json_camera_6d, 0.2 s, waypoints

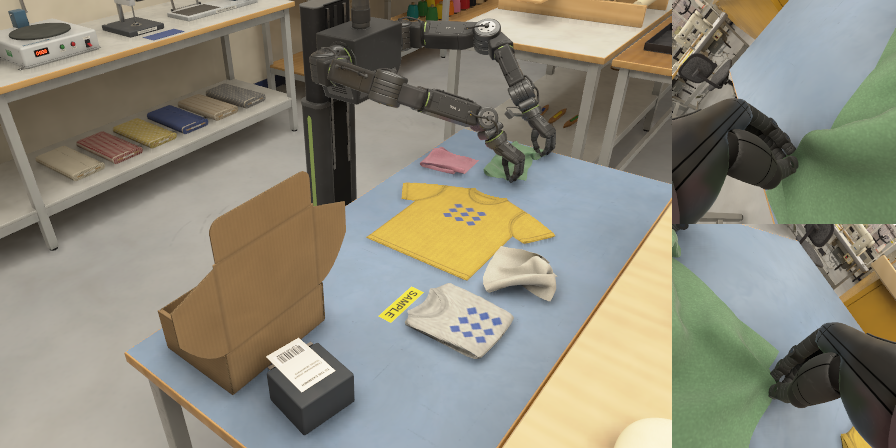R 528 -143 1773, 5 85 52, 92 17 -36, 0, tips 11 33 105, 18 47 106, 3 42 106, -10 43 102, -23 43 91. L 660 -231 1902, 5 84 54, -71 -35 61, 0, tips 13 -35 102, 17 -48 104, 3 -49 104, -10 -46 102, -23 -48 92. Base. Camera 882, -4 -84 -55
{"right": {"position": [0.528, -0.143, 1.773], "rotation": [0.397, -0.492, 0.775, 0.917, 0.171, -0.361], "gripper": 0.000, "thumb": [0.011, 0.033, 0.105], "index": [0.018, 0.047, 0.106], "middle": [0.003, 0.042, 0.106], "ring": [-0.010, 0.043, 0.102], "little": [-0.023, 0.043, 0.091]}, "left": {"position": [0.660, -0.231, 1.902], "rotation": [-0.705, 0.413, -0.576, -0.707, -0.350, 0.615], "gripper": 0.000, "thumb": [0.013, -0.035, 0.102], "index": [0.017, -0.048, 0.104], "middle": [0.003, -0.049, 0.104], "ring": [-0.010, -0.046, 0.102], "little": [-0.023, -0.048, 0.092]}, "base": [0.000, 0.000, 0.000]}

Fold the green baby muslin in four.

{"right": {"position": [0.526, -0.139, 1.776], "rotation": [0.396, -0.490, 0.777, 0.917, 0.177, -0.356], "gripper": 0.000, "thumb": [0.012, 0.040, 0.105], "index": [0.018, 0.045, 0.105], "middle": [0.003, 0.039, 0.106], "ring": [-0.010, 0.039, 0.102], "little": [-0.023, 0.040, 0.091]}, "left": {"position": [0.660, -0.227, 1.907], "rotation": [-0.705, 0.414, -0.575, -0.707, -0.357, 0.610], "gripper": 0.000, "thumb": [0.014, -0.042, 0.100], "index": [0.017, -0.043, 0.103], "middle": [0.003, -0.046, 0.104], "ring": [-0.010, -0.046, 0.102], "little": [-0.023, -0.047, 0.092]}, "base": [0.000, 0.000, 0.000]}
